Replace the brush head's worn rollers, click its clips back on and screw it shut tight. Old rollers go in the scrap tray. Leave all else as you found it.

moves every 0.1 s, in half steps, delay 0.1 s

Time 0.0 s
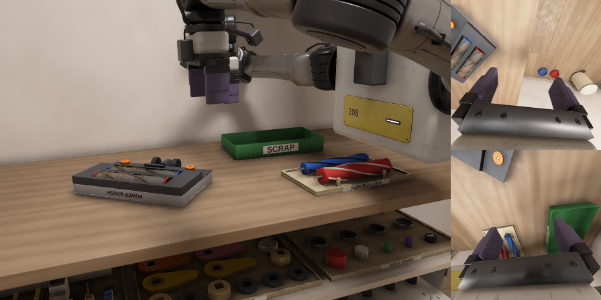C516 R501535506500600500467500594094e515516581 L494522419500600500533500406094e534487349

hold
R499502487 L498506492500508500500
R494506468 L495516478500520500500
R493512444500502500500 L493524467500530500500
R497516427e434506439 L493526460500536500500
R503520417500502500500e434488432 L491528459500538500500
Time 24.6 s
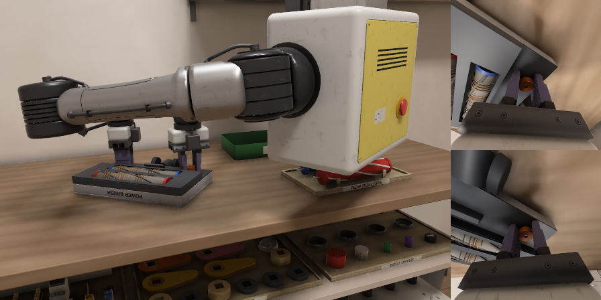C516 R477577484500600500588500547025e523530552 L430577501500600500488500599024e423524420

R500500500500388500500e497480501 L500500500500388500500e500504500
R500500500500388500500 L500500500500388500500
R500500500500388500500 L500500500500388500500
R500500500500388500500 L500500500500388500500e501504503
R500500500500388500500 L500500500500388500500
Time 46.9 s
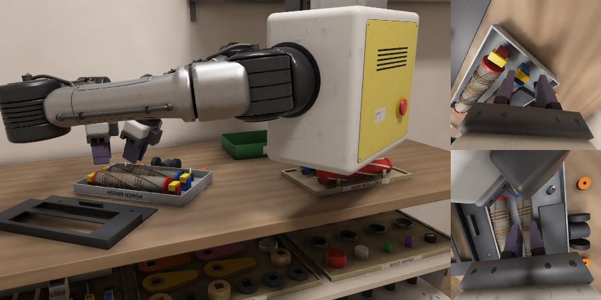C516 R441567481460590515535500594016e510511537 L419570489500600501499499600039e422522407

L500500500500558500500
L498498499500522500500
hold
L500500500
R500502500 L500504500
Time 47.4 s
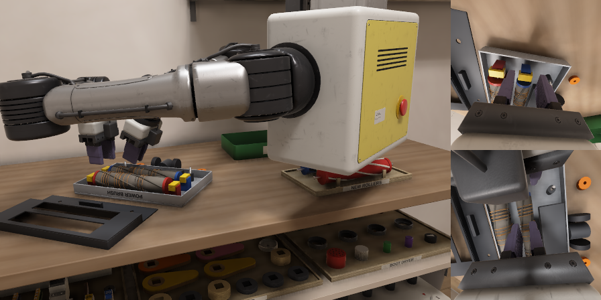C516 R441567481460590515535500594016e510511537 L419570489500600500535500594039e422521407

R500512500 L502520501
R500524500 L502534501
R500528500 L500536500
R500524500 L500526500
R500520500 L500514500
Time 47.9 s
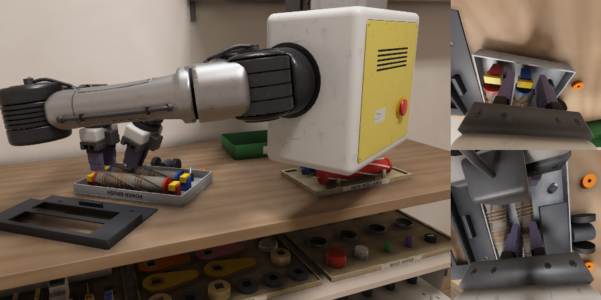C516 R441571481460590515535500594016e510514536 L419576489500600500534500594039e422524407

R500526500
R500528500
L502500497500500500461
hold
L503500499
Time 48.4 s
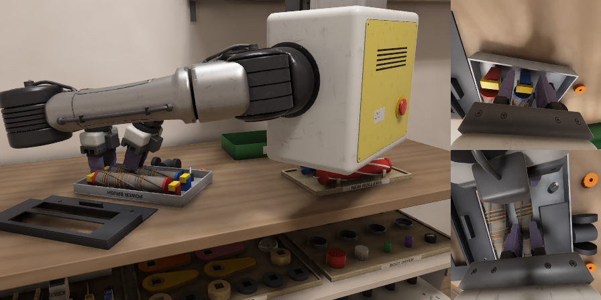C516 R441571481460590515535500594016e510514536 L419578489500600500534499594039e422525407

L503500499
hold
hold
hold
hold
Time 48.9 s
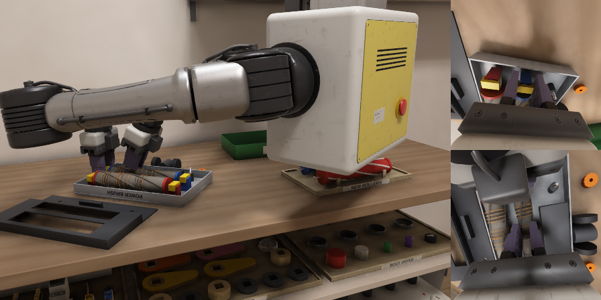C516 R441571481460590515535500594017e510514536 L419578489500600500534500594027e422525407

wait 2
L503492499
L503482499
L503470499
L496458502
L470464514
L442488524
L437510528
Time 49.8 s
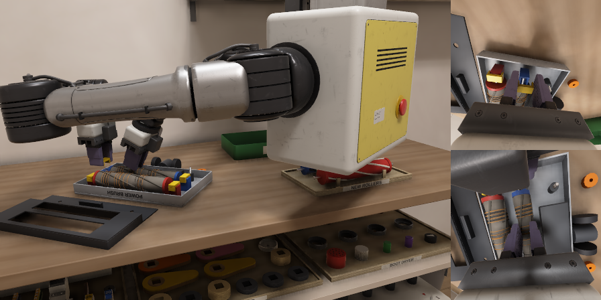C516 R441571481460590515535500594017e510514536 L415571491501600500534499594027e422522411

L446534522
L469556511
L491566504e505520508
L501556498e503518502
L504538498500500500512
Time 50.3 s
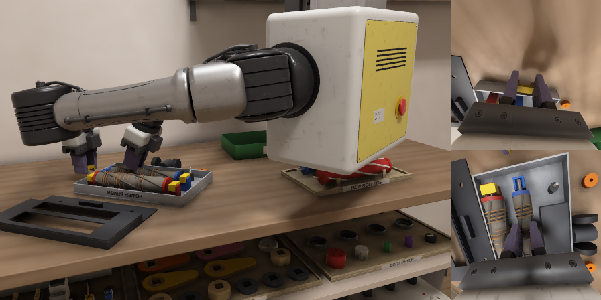C516 R441571481460590515535500594017e510514536 L405582496500600500534499594027e423527416

L502518497
L501506498
hold
L504502498
hold
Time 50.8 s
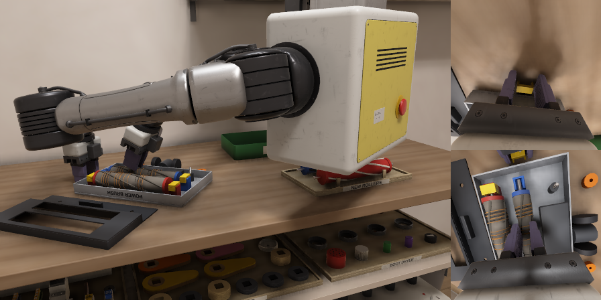C516 R441571481460590515535500594017e510514536 L405585496500600501534499594039e423528416

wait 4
L505502496
hold
hold
hold
L504478498
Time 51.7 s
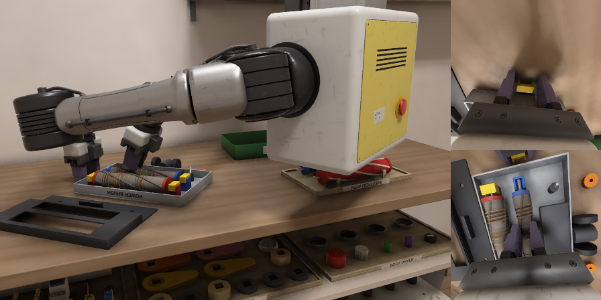C516 R441571481460590515535500594017e510514536 L405586495500600501534499594039e423528416

L503454495
L508434484
L517432466
L531456437
L541488414500500500500e497490412
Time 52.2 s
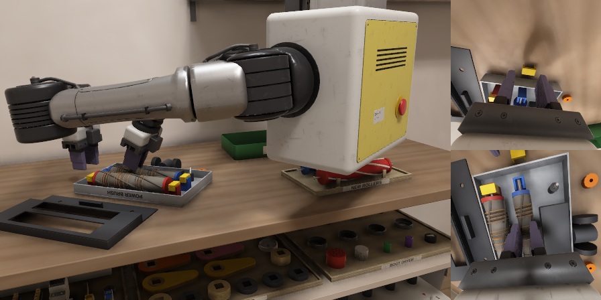C516 R441571481460590515535500594017e510515536 L407571491500600501534499594039e422522407

L540518419e501496417
L530530441e503504443
L518532469
L508528488
L504518498
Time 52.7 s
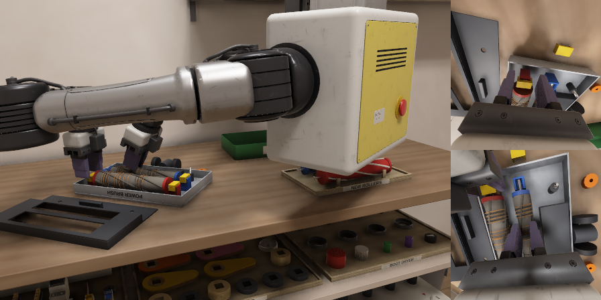C516 R441571481460590515535500594017e510515536 L415576476500600501534499594039e422523394

hold
hold
L502502497500500500461
hold
hold
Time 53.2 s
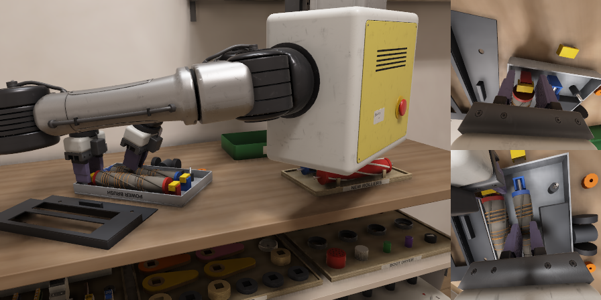C516 R441571481460590515535500594017e510515536 L415577476500600501534499594034e422524394

hold
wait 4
L502494497
L502484497
L502472497
L496462500
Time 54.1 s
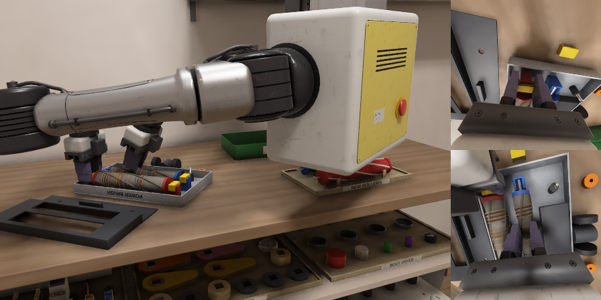C516 R441571481460590515535500594017e510515536 L415575476500600501534499594027e422523394

L469476511
L443488523
L434510525
L447534520
L470556509
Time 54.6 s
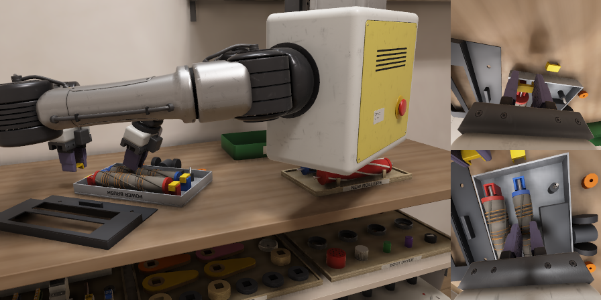C516 R441571481460590515535500594017e510515536 L401574481501600501534499594027e422523401

L492566502
L503556499
L504536498500500500512
L502518497
hold
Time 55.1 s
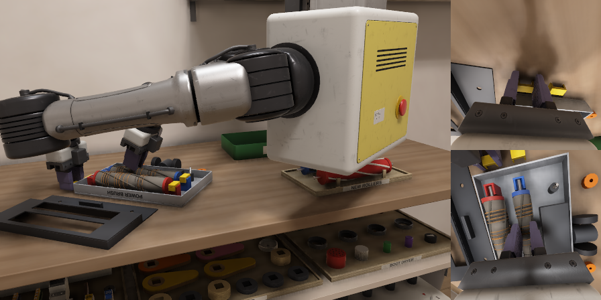C516 R441571481460590515535500594017e510515536 L400585481500600501534499594027e422528403

hold
hold
hold
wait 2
R503506499 L503476499e497480501
R510488495498500499523 L503448499
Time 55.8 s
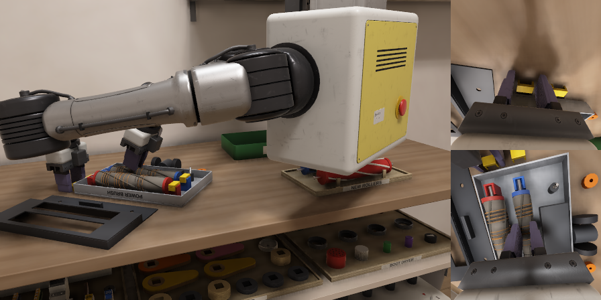C516 R441571481460590515535500594017e510514536 L400584481500600501534499594039e422527403

R541480484494500487500 L504418498
R574484474490500475500e507488514 L513408499499500497477e498480496
R593496467489500469500e507496514 L550434496495500490500e498472496
R600506462488500466500e506508513 L592474490491500480500
R603510461487500465500e505516510 L614496485490500475500
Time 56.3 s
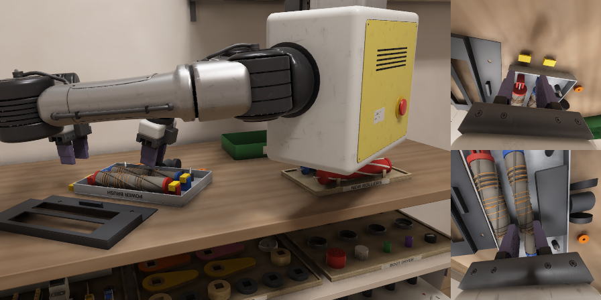C516 R459569474480598507535500594037e512513539 L410566480507600498534500594037e422519400

R597508463487500468500 L620504487491500473500
R577506473491500473500 L619506488491500473500
R553504480494500480500 L619504488489500472500
R528502489 L617504487489500472500
L612504488490500475500e501512510
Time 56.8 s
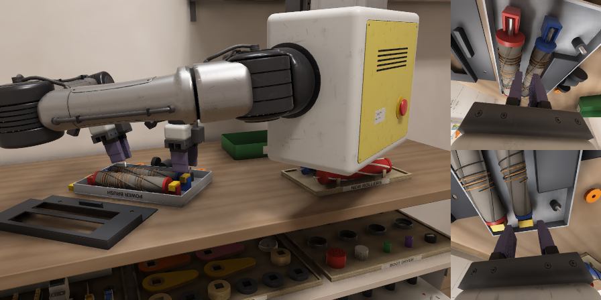C516 R477570468500600500535500594040e513517541 L442567477530595490534500594016e422523400

L591504492492500479500
L565502494494500484500
L534502495
hold
L502502501
